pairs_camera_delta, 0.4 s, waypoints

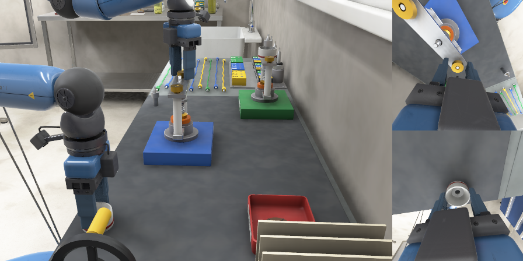R -180 144 683, 1 92 39, -7 39 -92, 55. L -35 -149 977, 1 92 39, -63 -30 72, 44. Base. Camera 1288, -1 -92 -39

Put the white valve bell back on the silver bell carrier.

R: position x=+2 y=-16 z=-4 rotation rx=+0.0 ry=+0.2 rz=+0.2 grip=-7 | L: position x=+0 y=-14 z=-4 rotation rx=+0.0 ry=+0.2 rz=+0.1 | base forward=+0 left=+0 turn_left=+0.0
